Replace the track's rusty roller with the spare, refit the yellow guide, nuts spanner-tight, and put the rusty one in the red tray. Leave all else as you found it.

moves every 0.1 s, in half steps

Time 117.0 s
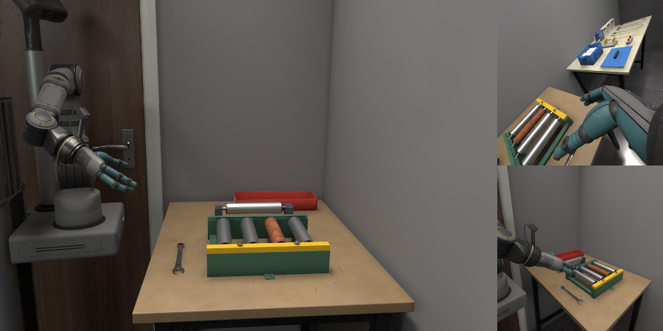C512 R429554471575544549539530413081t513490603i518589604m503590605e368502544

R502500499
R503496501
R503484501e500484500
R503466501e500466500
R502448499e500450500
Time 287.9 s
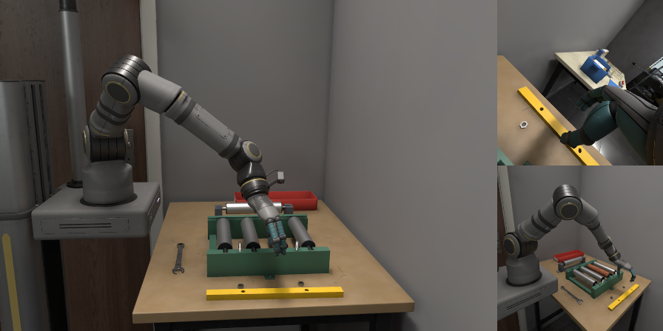C512 R513589455517598496524492403053t513507605i520572605m505572605e432502471

R507492598468436516500
R509500602465432518500e514480532
R509502602465432518500e516484528
R507502602466430516500e516488528
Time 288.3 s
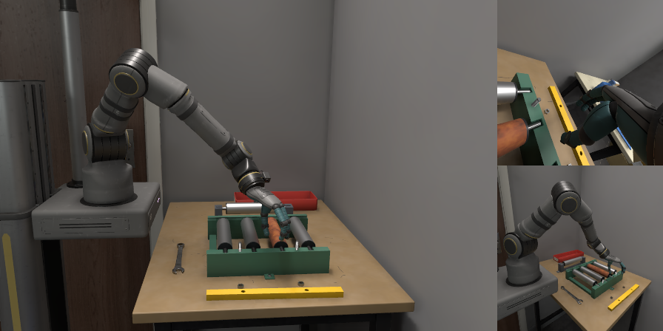C512 R514588470512598482558479421053t513507605i520572605m505572605e434498477

R506502604466430516500e516488528
R506502604466430516500e516490530
R506502604466432516500e518492531
R507502602466432516500e518492531
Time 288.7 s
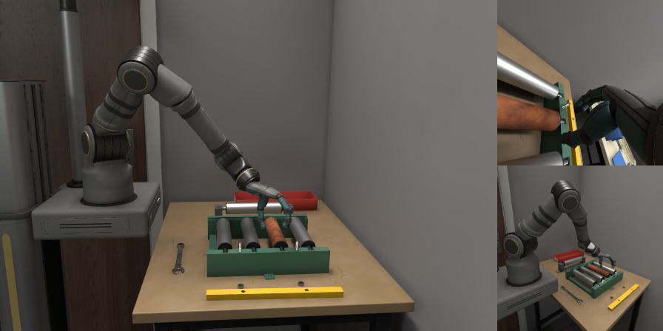C512 R515589486513594468585473454053t513507605i520572605m505572605e437496482

R505502601468432516500e518492531
R505502600468432516500e516494528
R504502593470436516500
R504502575474448513500
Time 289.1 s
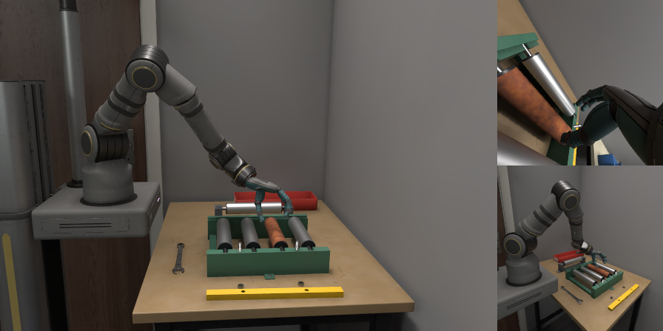C512 R516589501519589457597476493053t513507605i520572605m505572605e439495487

R503502555481462510500
R502502531
hold
hold
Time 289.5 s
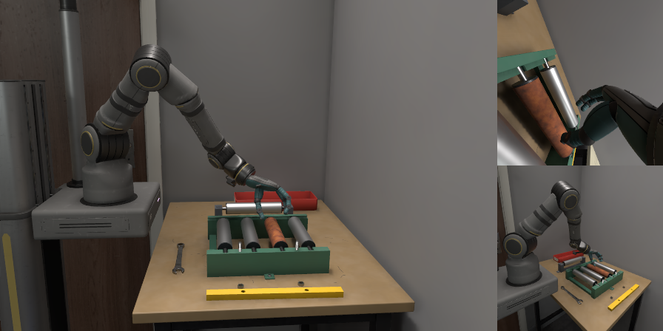C512 R516589507522586454598479506053t513507605i520572605m505572605e441495489

R500500500500498500500
hold
hold
hold
R500504498
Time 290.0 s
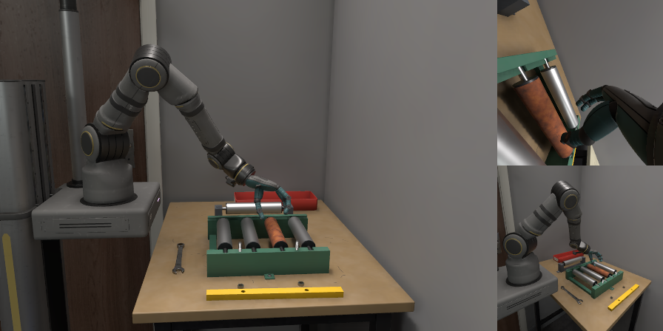C512 R516589507522586454597479507053t513507605i520572605m505572605e441494489

R502512498
R503528496
R503540492
R503552490e531542480
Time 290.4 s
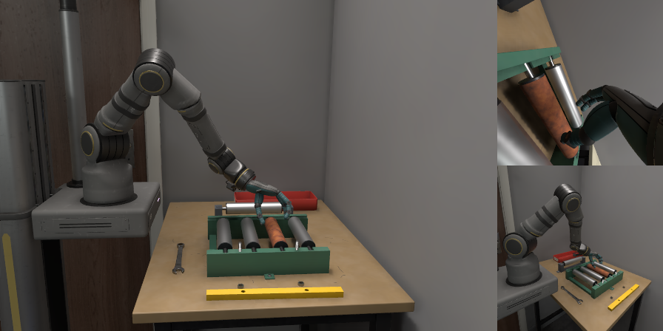C512 R516592506522586454598479507053t513507605i520572605m505572605e443497488

R503556490e533546478
R505552493
R503542492
R503530496
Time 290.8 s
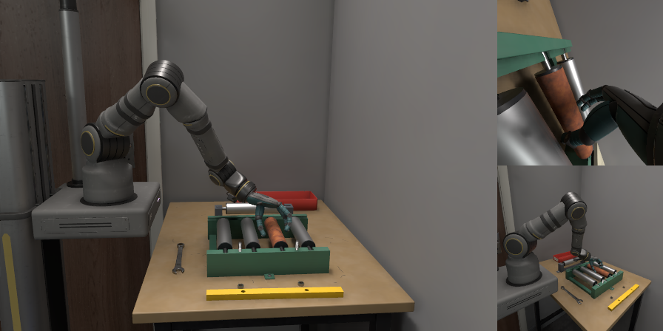C512 R517601505522586454598479507053t513507605i520572605m505572605e448504485

R503518496
R502510498
hold
hold
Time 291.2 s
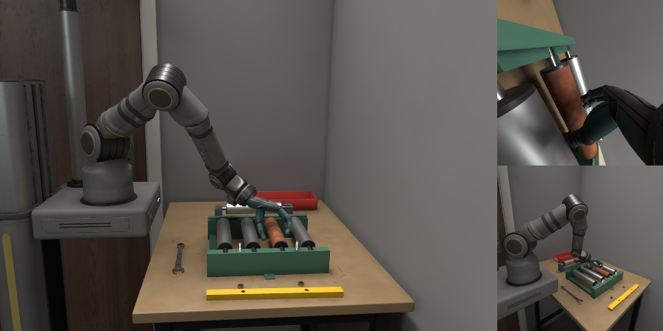C512 R517603505522586454597479507053t513507605i520572605m505572605e449506485

Rt500502500i500498500m500497500
Rt500504500i500495500m500495500
Rt500504500m500495500
Rt500504500i500495500m500495500
Rt500504500i500495500m500495500
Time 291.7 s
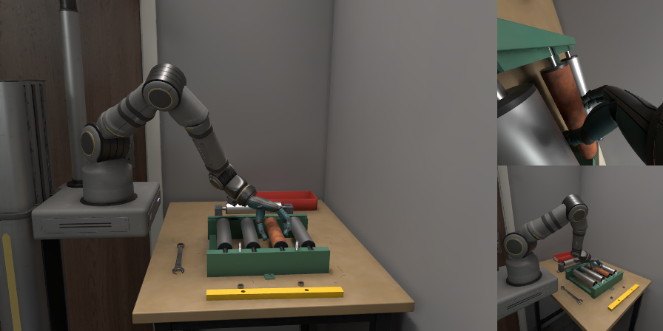C512 R517603505522586454598479507044t513511605i520567605m505567605e449506485

Rt500504500i500495500m500495500
Rt500504500i500494500m500495500
Rt500504500i500494500m500497500
Rt499505500i500499500m500500499
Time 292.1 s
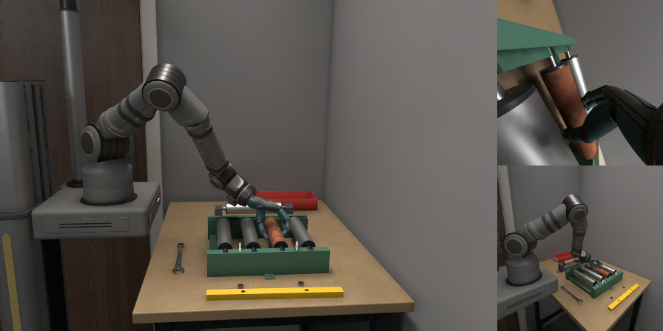C512 R517603505522586454597479507036t513514605i520562606m505563606e449506485

Rt500504499i499497499m500497499
Rt501515497i499491498m500491498
Rt502525492i498485496m500486495
Rt502528491i498484496m500485495
Rt502529490i498483495m499484494
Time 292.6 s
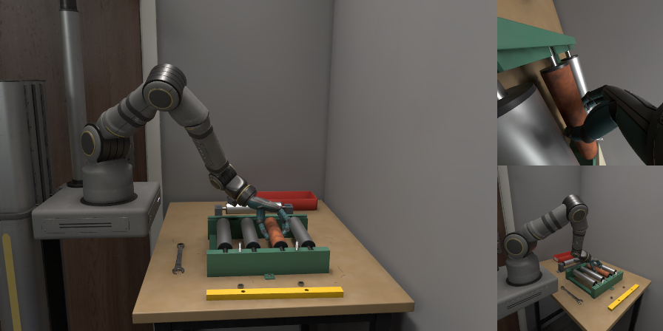C512 R517604504522586454598479507031t513517604i520560605m505562605e449506485

Rm499484495
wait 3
R500496500498500500500
R500494502496500499500
R500490502492500499500
R497486504490500499500
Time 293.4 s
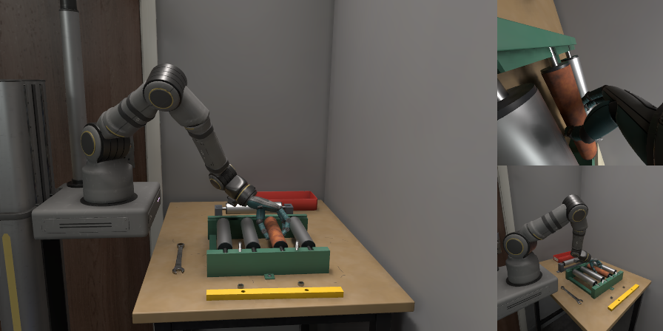C512 R517603505522585453597479508031t513517604i520560605m505561605e449506485

R498482502486500500500
R498480502484500500500
R500482498486500500500
R501486490490500499500
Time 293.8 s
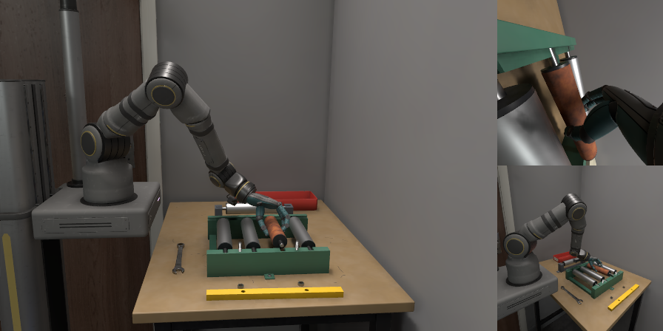C512 R517601505522581446597480509031t514517604i520560605m505561605e450504488

R502488484
R501486478
R500474482
R502458488e472472498
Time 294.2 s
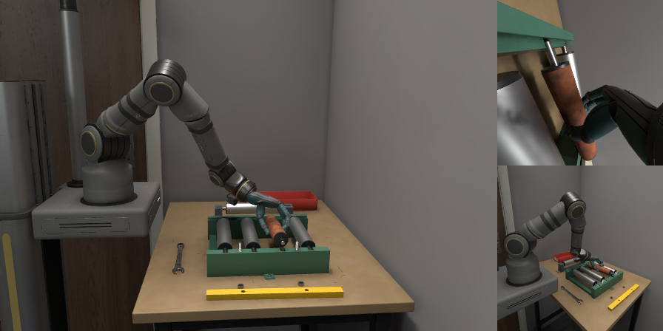C512 R517599502523580445597479510031t513517604i520560605m505561605e448502488

R501438496
R499422504500496500500
R501428534498484502500
R503442571497470506500
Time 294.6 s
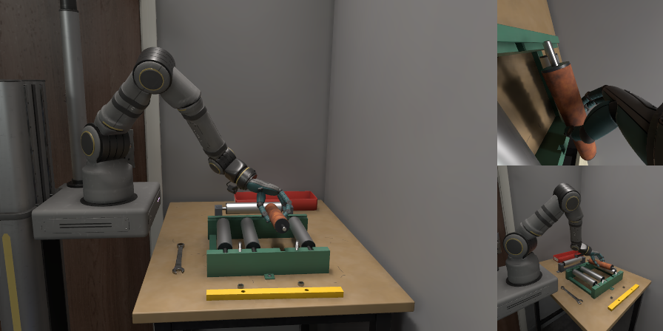C512 R517588502524580445597479512031t513517604i520560605m505561605e442495490

R504466609497454508500e486478526
R506482636497442510500e501492522
R507492648497436510500e514502520
R508496654496434512500e521506523
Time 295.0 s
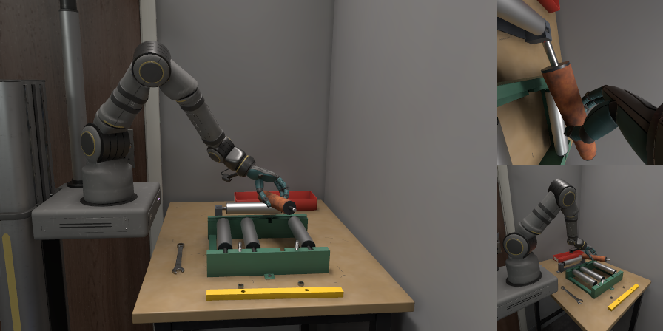C512 R519584522535580452591484539031t513517604i520560605m505561605e441492494

R508498656496434512500e525510525
R508498656496432512500
R508498656496432512500
R508496654497432510500
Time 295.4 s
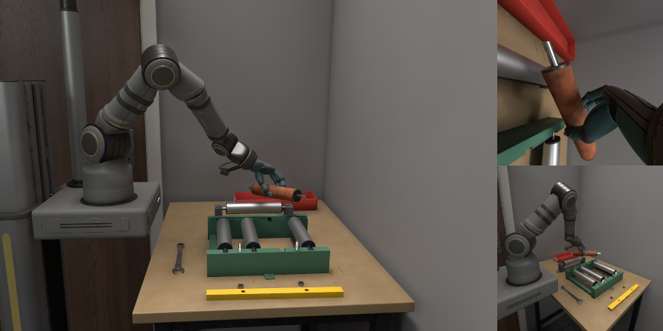C512 R520584547545582464572491569031t513517604i520560605m505561605e445494499

R508498654499432510500e534520547
R508498652498432512500e535520559
R509498646498436512500e526516576
R508500638496438512500e512506608
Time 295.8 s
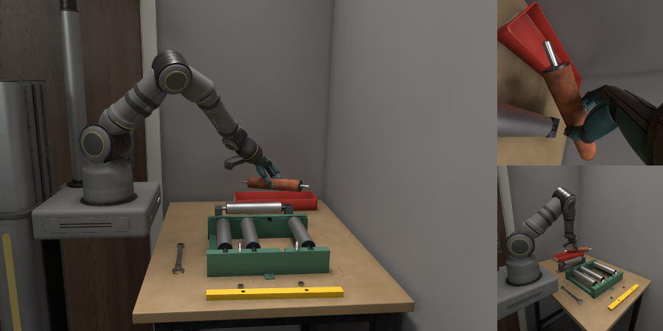C512 R522585572549585480542497591031t513517604i520560605m505561605e450497508

R507498628499444508500e490498640
R510490620501448506500e478502648
R509486612501452504500e480514633
R508496604499454506500
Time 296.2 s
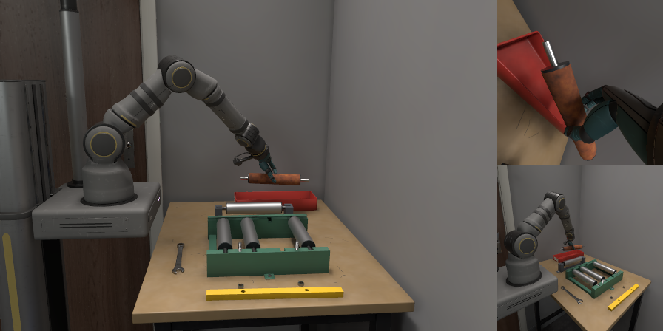C512 R523585592549587495514498599031t513517604i520560605m505561605e449498530

R505516598497456506500
R504534575497466506500
R502548547
R500542518
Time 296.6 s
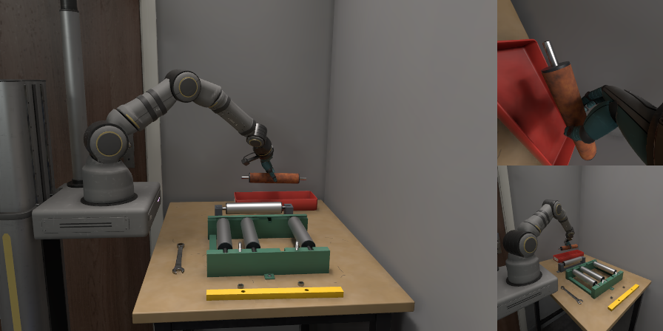C512 R524589606547588503494500600031t513517604i520560605m505561605e451506541

R497528504
hold
hold
R500496498
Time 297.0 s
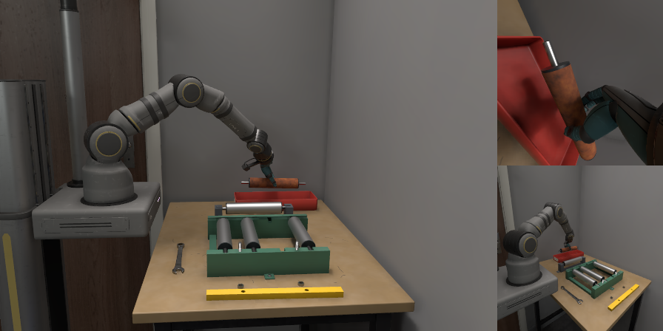C512 R524594607547588504492500600031t513517604i520560605m505561605e453509541

hold
R500498498
R500510502500498500500
R501524506
R501544508
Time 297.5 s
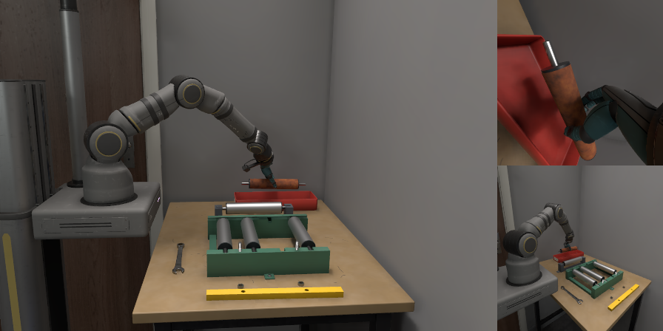C512 R524595608547588504492500600031t513517604i520560605m505561605e454510541

R501560506500498500500
R501568504t501529490i498485496
R500564502
R500550500
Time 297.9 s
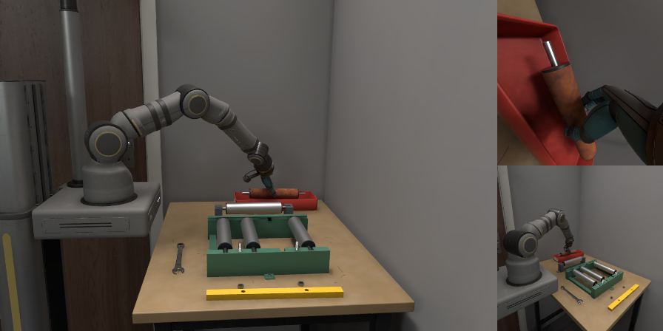C512 R525606609546588504491500600031t513517604i520560605m505561605e458517541

R498534498
R498518498
R498510498t501521494i499489497m499489496
Rt500506499i500497499m500497499
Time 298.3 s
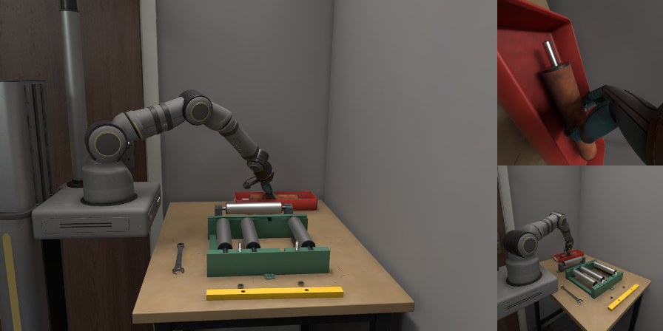C512 R524610609547588504491500600031t513517604i520560605m505561605e459521541

Rt500499500i500501500m500501500
R500498498t500499500i500502500
Rt500499500i500502500m500502500
Rt500499500i500502500m500503500
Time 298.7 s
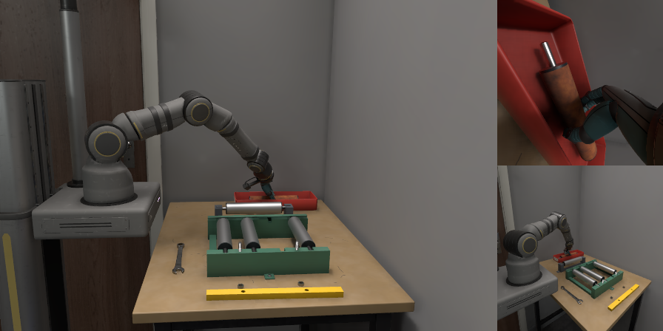C512 R524611609547588504491500600036t514514605i520562605m505563605e459521541

Rt499495500i500506500m500506500
Rt499492500i500508500m500510500
Rt499494500i500506500m500510499
Rt500497500m500509499
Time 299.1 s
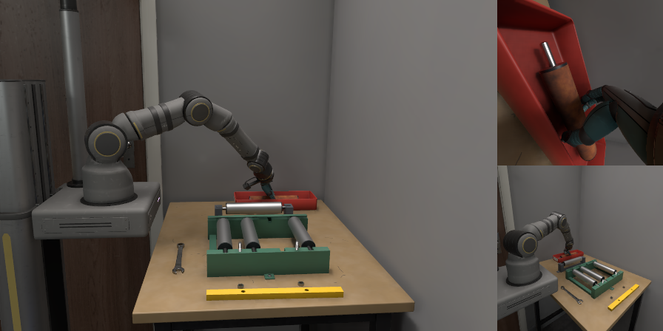C512 R525611609547588504491500600050t513508605i520569605m505571605e459521540

hold
Rt500501500
hold
Rm500500501
Rm500499501
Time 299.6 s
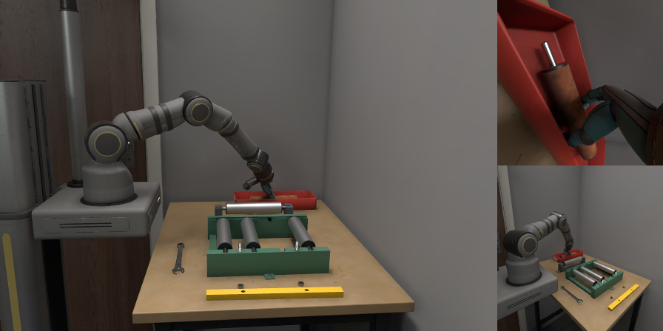C512 R524611609547588504491500600052t513508605i520570605m505576605e459521541

Rm500496501
Rm500495500
hold
hold
hold
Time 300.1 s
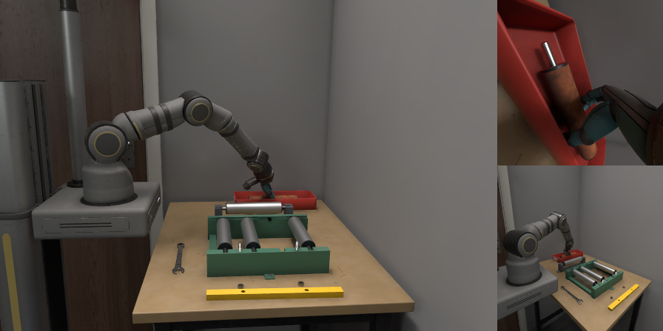C512 R524611609547588504491500600050t513508605i520570605m505571605e459521541

hold
R500498498
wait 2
R501486496
R501470496
R500444498
R499420496t500498500i500502500m500501500e471446508
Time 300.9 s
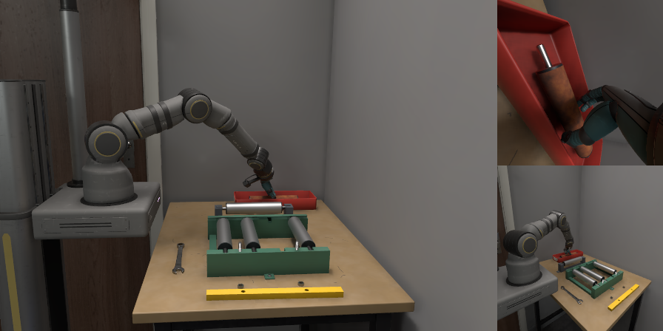C512 R525607608547588504491500600050t513508605i520570605m505571605e458518540

R494410487
R486410470504500501500
R472432436506502501500m500501500
R456456405510502501500
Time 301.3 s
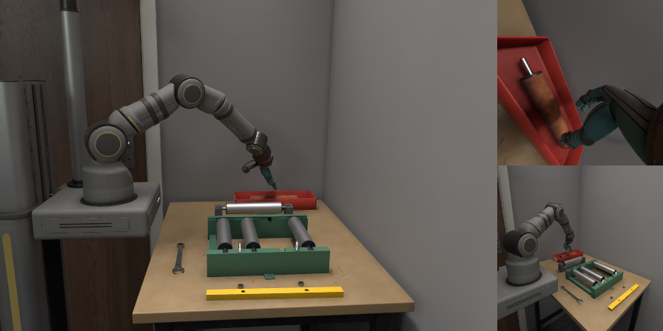C512 R523594605547588505491499600052t513507605i520572605m505572605e454507537

R443476382512500502500e491438372
R436484371514500502500e486448361
R433488366514500500500e475456366
R435492366514500502500e464462378
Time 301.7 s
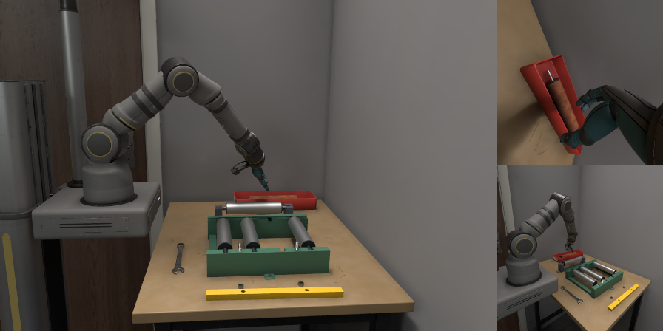C512 R514590586546588511492492599053t513506605i520572605m505572605e452498516

R438496373512500502500e464480372
R445496384512500502500e464500364
R454494405510500501500e466510374
R465492427508500501500e468510405
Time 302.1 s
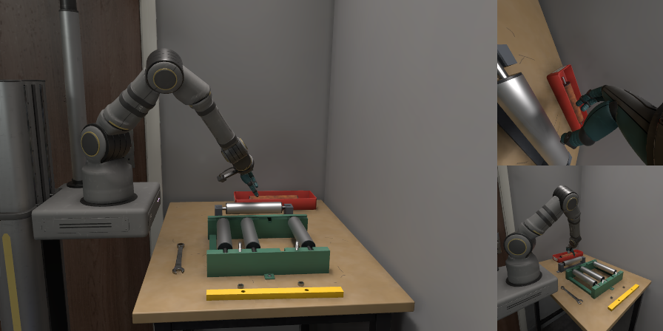C512 R505590569546587516492486599053t513506605i520572605m505572605e446496496

R476494452506500501500e475504442
hold
hold
hold
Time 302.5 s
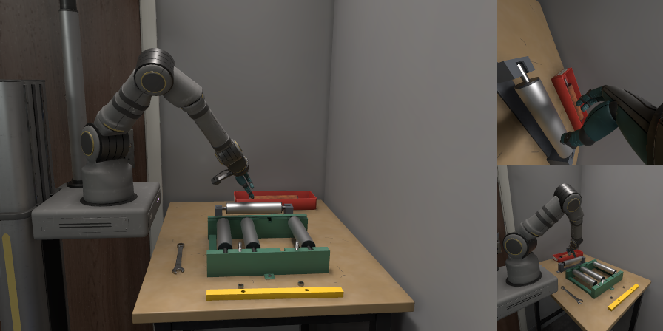C512 R501589561546587519492483598053t513506605i520572605m505572605e443497489

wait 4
R502500500
hold
hold
hold
R502506500
R502514500e511524479
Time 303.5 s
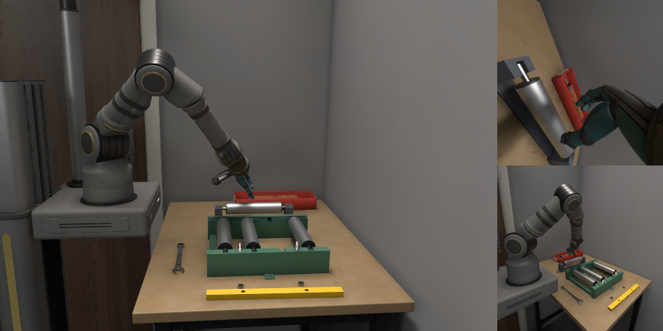C512 R502589561546587519492483598053t513506605i520572605m505572605e443497489

R506528501e521546462
R510540501e529566451
R512550504
R512556504500502500500
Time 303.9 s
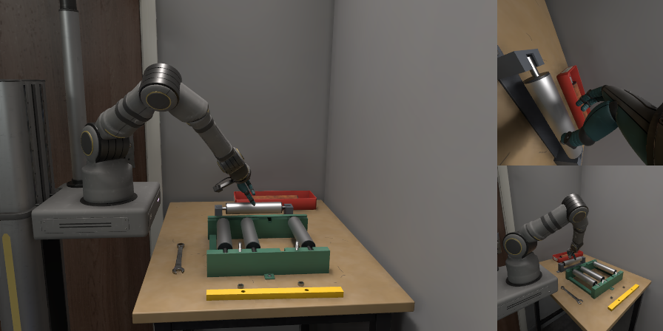C512 R503596562546587519492483598053t513506605i520572605m505572605e447506482

R510552503
R506542503
R504530501
R502520500
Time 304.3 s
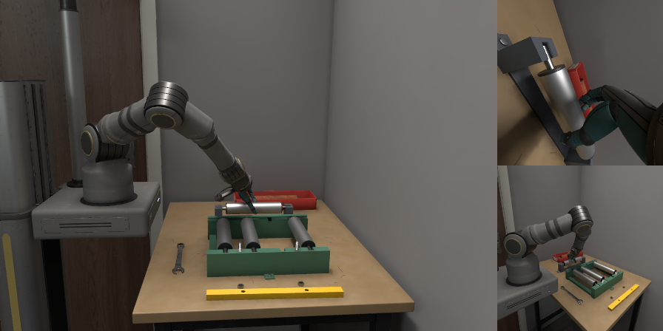C512 R504603562546587519493483598053t513506605i520572605m505572605e451516478

hold
hold
hold
Rt500502500i500497500m500497500
Rt500505500i500495500m500495500
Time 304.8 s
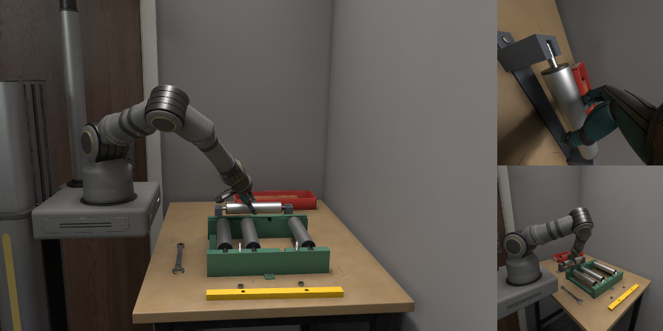C512 R504604562546587518493483598052t513507605i520571605m505572605e451517478

Ri500495500m500495500
Rt500504500i500495500m500495500
Rt500504500i500495500m500495500
Rt500504500i500495500m500495500
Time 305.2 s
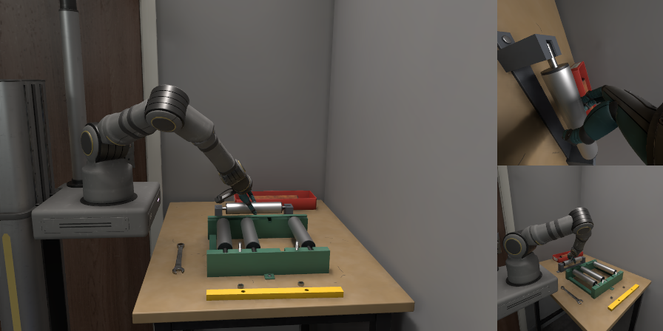C512 R504604562546587518493483598040t513512605i520564605m505565605e451517478

Rt500504500i500495500m500495500
Rt500504500i500495500m500499500
Rt500504500i499500500m500501500
Rt500501500i500499500m500499500
Rt500511498i499494499m500493498
Rt501521494i499487497m500487496
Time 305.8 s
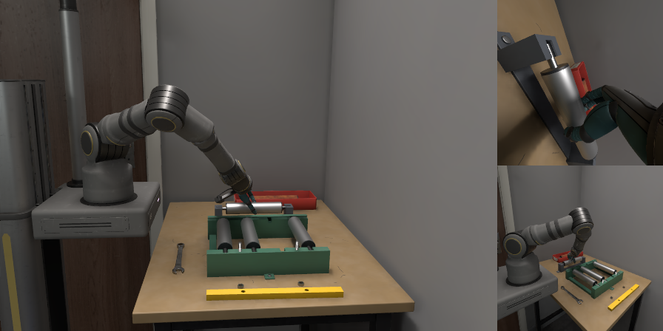C512 R504604562546587518493483598032t513517604i520561605m505562605e451517478

Rt502529490i498483495m500484494
Ri498484496
Rt503528491i498483496m499484495
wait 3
R502492498
R500486498
R500472498e489476505
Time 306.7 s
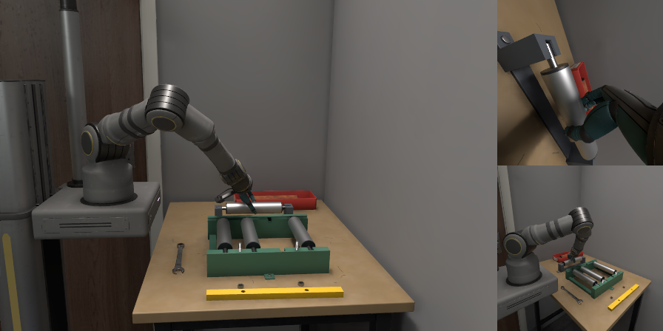C512 R504603562546587518493483598031t513517604i520560606m505562605e451517478

R500456498e483462506
R501430496e470440512
R501414494500504500500
R503416478498516498500
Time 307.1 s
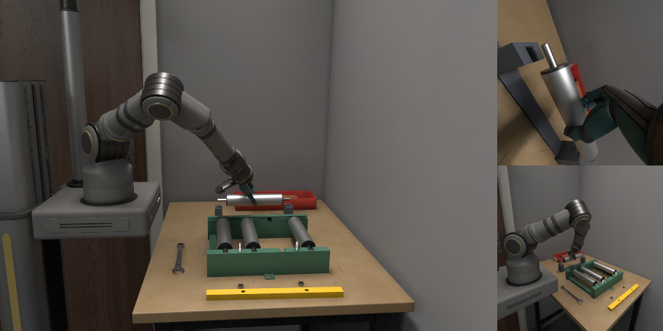C512 R504594562546587518493483598031t514517605i520560606m505561605e448509479

R505434460499532496500
R510460439497548496500t501529490i498485495
R514480423497558494500e452546417
R517490414497564494500e456566418
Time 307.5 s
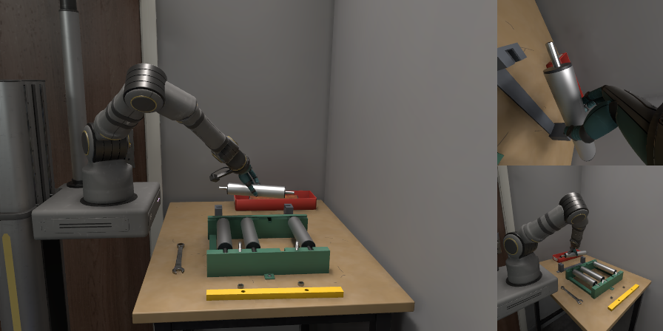C512 R506586555550586509510484598031t514517605i520560605m505561605e439507473

R520494410497568492500e461572426
R522494410495568491500e467566441
R522496410495570491500e477554459
R522496412495570491500e488546472
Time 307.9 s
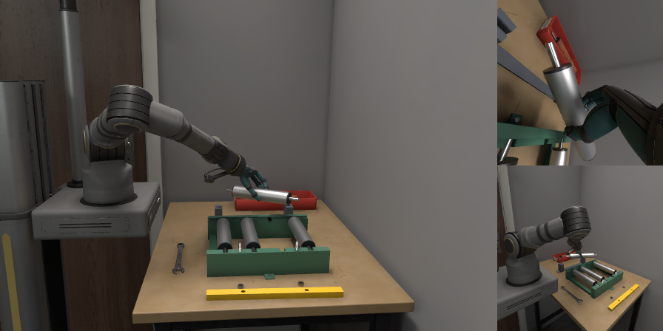C512 R509586539552584485549485586031t514517605i520560605m505561605e434518462

R522496412495570491500
R520498412495568491500
R522498410495568491500e510514501
R522498410495568491500e516514504
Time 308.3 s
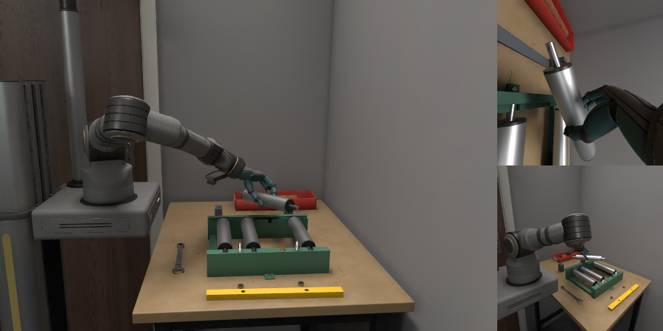C512 R512586524546581464577484562031t514517605i520560605m505561605e433522460

R524498410495570491500e523516507
R524498410495570493500e528510514
R523502414495568493500e532510516
R520514426495556495500e532516516
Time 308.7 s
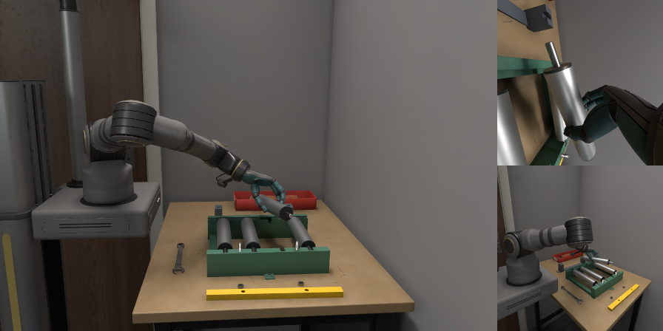C512 R516585509533579447594481530031t514517605i520560605m505561605e437524461

R516530444497544496500
R511540465496526497500t500529490i498485496
R506540485
R501528496
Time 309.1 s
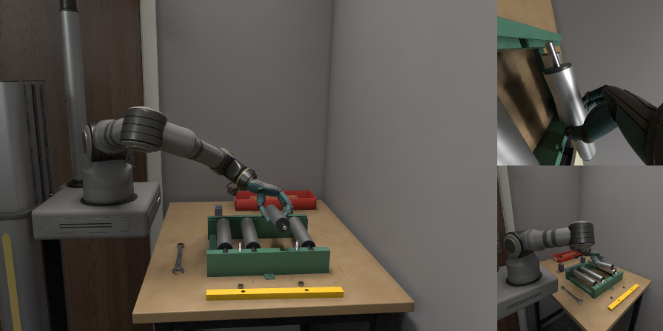C512 R517591501523577441597480511031t513517605i520560605m505561605e441528463

R500514500
hold
hold
hold
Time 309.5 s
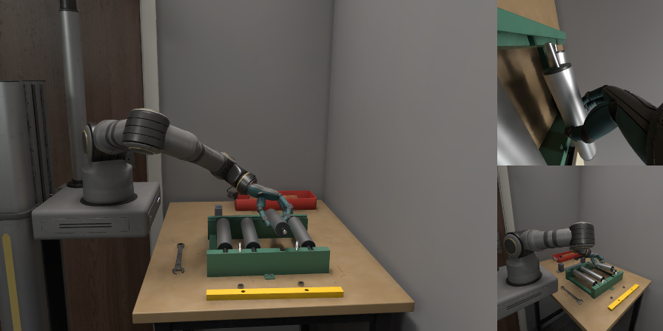C512 R517593501523577440597480511031t513517605i520560605m505561605e442529464

R501508504
R503516506500502500500
R503522506
R501524504e510520503
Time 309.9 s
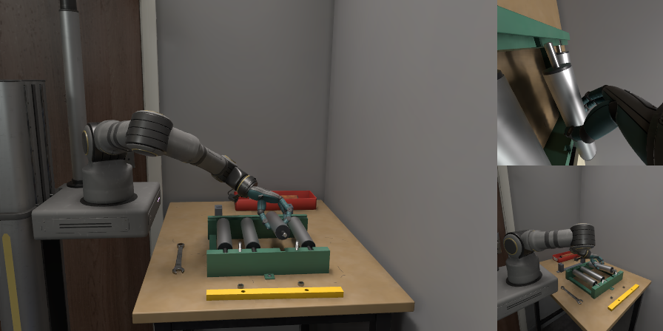C512 R518596502523577440597480511031t513517605i520560605m505561605e444530464

R500522502
R500520500
R500516500
R500512500
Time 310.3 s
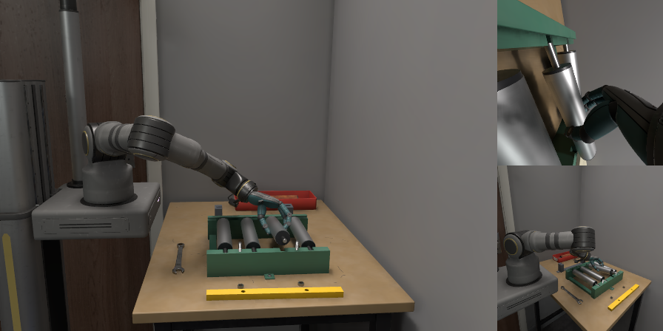C512 R518599502522577440597480510031t513517605i520560605m505561605e445533465

R500506502
R500502502
R499502504
R499502508
